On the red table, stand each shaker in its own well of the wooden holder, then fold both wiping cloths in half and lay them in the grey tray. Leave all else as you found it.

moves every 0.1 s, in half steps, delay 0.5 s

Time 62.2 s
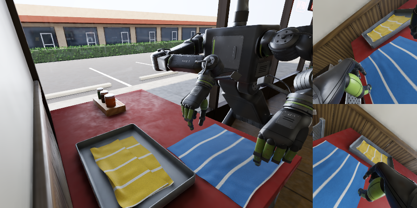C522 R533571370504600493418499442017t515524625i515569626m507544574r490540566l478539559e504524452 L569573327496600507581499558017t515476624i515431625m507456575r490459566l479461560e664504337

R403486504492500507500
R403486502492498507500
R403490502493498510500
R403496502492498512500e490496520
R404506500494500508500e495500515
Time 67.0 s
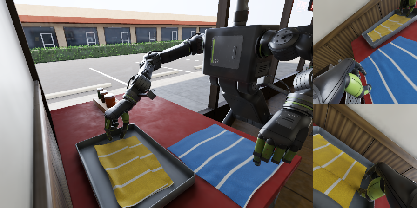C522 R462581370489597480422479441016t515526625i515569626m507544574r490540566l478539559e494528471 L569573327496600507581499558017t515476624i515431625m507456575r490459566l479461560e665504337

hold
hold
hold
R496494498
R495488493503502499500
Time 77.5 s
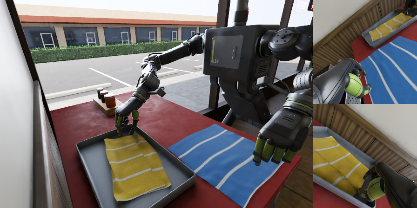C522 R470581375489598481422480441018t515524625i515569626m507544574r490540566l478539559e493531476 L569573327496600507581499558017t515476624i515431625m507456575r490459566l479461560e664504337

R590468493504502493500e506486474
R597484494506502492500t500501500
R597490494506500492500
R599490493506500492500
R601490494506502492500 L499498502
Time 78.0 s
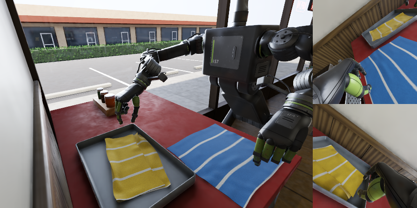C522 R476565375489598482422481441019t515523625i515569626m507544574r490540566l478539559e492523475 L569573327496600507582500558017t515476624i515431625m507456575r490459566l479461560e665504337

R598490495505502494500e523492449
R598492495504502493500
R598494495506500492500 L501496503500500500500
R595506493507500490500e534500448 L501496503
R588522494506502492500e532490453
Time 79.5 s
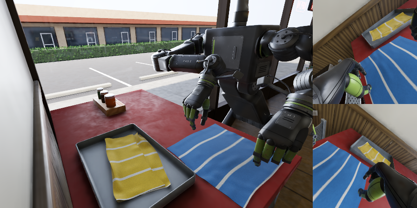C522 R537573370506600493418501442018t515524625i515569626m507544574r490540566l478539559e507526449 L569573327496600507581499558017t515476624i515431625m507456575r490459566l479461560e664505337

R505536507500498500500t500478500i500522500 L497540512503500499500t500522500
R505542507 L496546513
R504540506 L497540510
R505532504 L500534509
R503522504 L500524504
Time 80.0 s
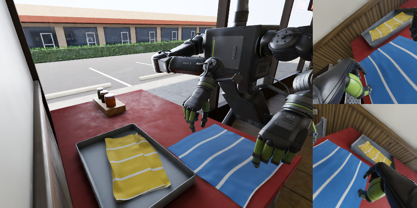C522 R538576370506600493418501442034t515513625i515581626m507544574r490540566l478539559e507528449 L569576327496600507582499558036t515488625i515418625m507456575r490459566l479461560e664506336

R501516503t500501500 L502520505i500498500
Rt500508501i500492501m500500498r500500499l501501499 L503516504
R499512502t501515501i501485501m500500497r500500497l501500497 L503512504i501498501
Rt501517501i501483501m500500497l501500497 L501510503
Rt501516500m500500497r500500497l501500497 L501510503t501501500
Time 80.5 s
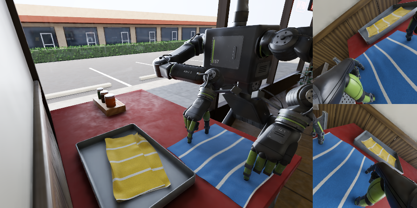C522 R539584371505600492419500442054t515500625i515595626m507544574r490540566l478539559e508533450 L568584329495600507582500558053t514500624i515408625m507456575r490459566l479461560e662511335

R498512504t501514500i501486501m500500497r500500497l501500498 Li501498500
Rt501511500i501490500m500500497l500500498
Rt501507500i501493500m500500497r500500497l500500498 Lt501502500i501498500
Ri501493500m500500497l500501498 Lt501496500i501502500
R499512502t501522499i501479499r500501499 L501510503501500498500t500488500i500510500
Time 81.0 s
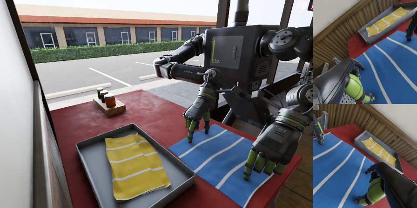C522 R539584371505600493419500442049t514503625i515591626m507544571r490540563l479539556e508533450 L568584329495600507582500558053t515499624i515407626m507456575r490459566l479461560e662510335

R499510502t502538494i503463494m500501498r500502499l500501499
Rt503544491i504457491m500501498l500501499 Lt500499500i500512500
R496510503t504544484i505462485r500501498 Lt501484500i501514500m500500498r500500499l500500499
Rt504534485i504477488m500500498l500501499 Lt502467497i503530498m500500497r500500497l500500498
Ri503480490r499501498l500501499 L501508503t504451490i505544491m500500497l501500497
R495504502t503528487 Lt504454488i505542488m500500497r500500497
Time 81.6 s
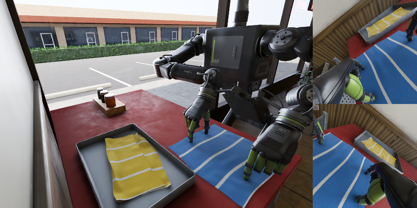C522 R539584371505600493419500442039t515509625i515583626m507544566r490540559l479540553e508533450 L568584329494600507582500558051t514498624i515408625m507456575r490459566l479461560e662510335

R495506502t504529486i505477488 L501506503t503467486i504532485m500500497r500500497l501500497
Rt503531485i504476487r500501499 L501502503t502476490i502523489m500500497
Rt504532484i505474486 L499506502t502476489m500500497r500500497l500500498
R496508503t504530485i505475486 Lt503474488i504525488m500500497l500500498
Rt503527488i504477489 Lt503473486i504526486m500500497r499499497l500500498
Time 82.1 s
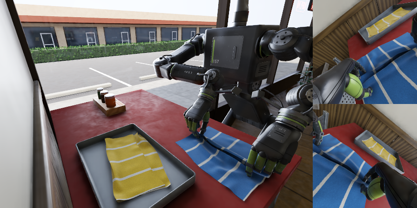C522 R539585371506600493419501441000t516537621i518553621m507545563r490542557l478542551e508533450 L568585329495600508582500558000t517462620i518443621m507456572r490459563l479461557e662511335

Rt502523491i503481492 L499508502t503472486i505528485m500500497l500499498
Rt501519493i502485494 Lm500500497
Rt501515495i501489496 Lt503474487i505527486m500499498r500499499l500499499
Rt500510497i501493498 Lt503476489i505525488r500499499l500499499
R496510503t500507498i500496499 L502508501t502479491i504522490m500499499r500499499
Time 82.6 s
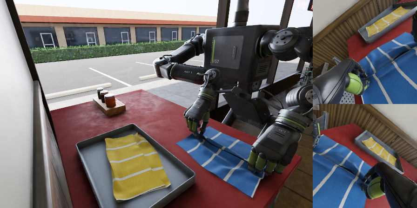C522 R539584371506600493419500442000t516539622i517553622m507545563r490543556l478542551e508533450 L568584329495600508582500558000t517459621i517444622m507456567r491460559l479461554e662510335

Rt500504499i500498500 Lt501482493i503519492r500499499l500499499
R496508503t500503500i500500501m500500501r500500501 L502508501t501485495i503516494r500499499
Rt500502500i500501501m500500502r500499502l501499502 Lt500488496i501513495
Rt500501500i500502501m500500504r500499503l501499503 L498508504t499491498i499510497
Rm500499504r500499503 Lt498495499i499507498
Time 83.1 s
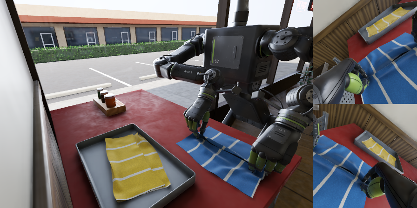C522 R539584371506600493419500442000t516538623i517554624m507545563r490543556l478542551e508533450 L568584329495600508582500558000t517459621i517444623m507455563r490458557l478459551e662510335

Rt499501500m500499504r500499503l500499503 Lt499497499i500504499
Ri499502501m500500504r500499503 Lt500498500i501503500m500500501
Ri499501500r500499503l500499503 L502508501m500501502r500500502l501500502
R496506503t499506499i500497499l500500501 L502506501t500494498i501507498
R496502503t500511497i501492497m500500498r500501499l500500499e504512502 L502502501t500489496i501511496r500500501l500500501
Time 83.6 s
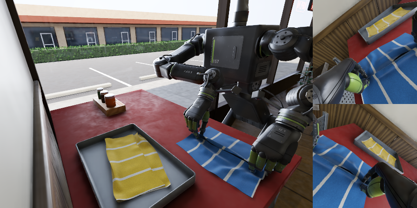C522 R539584371506600493419500442000t516537624i517554624m507544566r490542559l479541554e508533450 L568584329495600508582500558000t516460623i516444624m507455562r490457556l478459551e662510335

Rt501513495i502489496m500500497r500500497l501501498e503512504 Lm500500499r500500499l500500499
Rt501513495r500500497l501501498 L501502503i502511496
Rm500500497r500500497l501501498 Lm500499499
R496500503m500500497l500500498 L501500503
R495488502m500500497r500501497l500500498 L499488502
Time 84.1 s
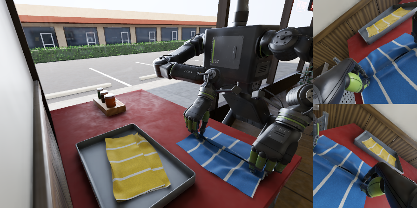C522 R539584371506600493419501442000t516538624i516554624m507544570r490541562l478540556e508534450 L568584329495600508582500558000t516460623i516444625m507456564r490457558l478459552e662510335

R493470501m500500497l500500498 L497472501r499499499
R491442500m500501498l500501498 L493444501
R491420500r499501499 L488420501499500502500
R489408499e489440490 L487410500
R487408500499500502500r500501499e483410494 L485408499497500501500
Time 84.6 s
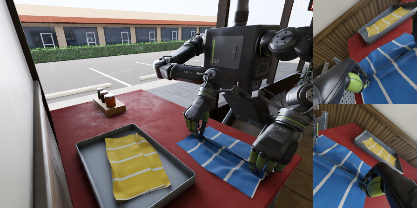C522 R538583371506600493419501442000t516539624i517553624m507544565r490541558l479541553e508534451 L568583329495600508582499558000t516459623i517444625m507455563r490458557l478459551e662510335

R471410504e479406506 L473412505
R456420508499500502500e477426520 L459422511
R438440514496500503500 L438442517498500504500
R423462520495498506500 L424460523494498508500
R415482523494498508500 L416482526492498507500
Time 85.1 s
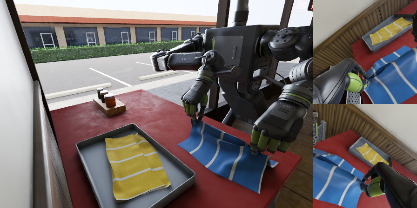C522 R535563371505600493419500442000t516539624i517553624m507545563r490543556l478542551e505519450 L565563328494600507581501558000t516459623i517445625m507455563r489457556l478459551e663506336

R413500524494498508500 L415498528492498507500
R414510525494498508500 L415506528494498508500
R417510524496500509500e477502551 L420508528494498508500
R427508522496500507500 L430508526495498506500
R438504518495500506500 L440506522495500506500
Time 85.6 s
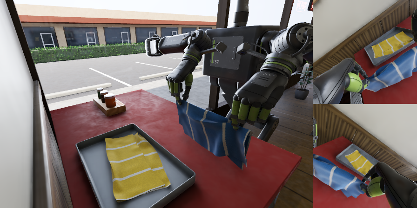C522 R517549374500599489419494441000t516539624i517553624m507545563r490543556l478542551e497509460 L547550332490599504581506559000t516459623i517445625m507455563r489457556l478459551e644524330

R455504516496500505500 L455504516496500505500
R468502511498500504500 L470502512
R483500507 L485500508498500504500
hold
hold
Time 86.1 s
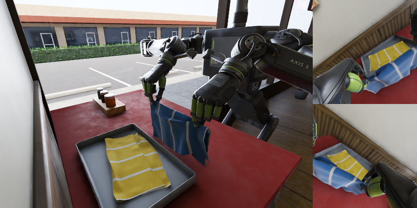C522 R495552379494599485421486441000t516539624i517553624m507545563r490543556l478542551e491511474 L526552338484599499579513559000t516459623i517445625m507455563r489457556l478459551e621536330

hold
hold
hold
hold
R485506490496498503500 L483504489497500501500e492498503
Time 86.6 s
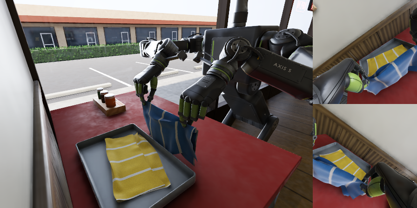C522 R491552380492598484421485441000t516539624i517553624m507545563r490543556l478542551e490511477 L522553339482598498579516559000t516459623i517445625m507455563r489457556l478459551e617537331

R468514475495498506500 L467512477496500505500e484502506
R458520468495500506500 L454518471496500507500
R454524466494500508500 L451524469494500508500
R454526466492500507500 L451524467494500508500
R453528468493500505500 L453526468495500506500
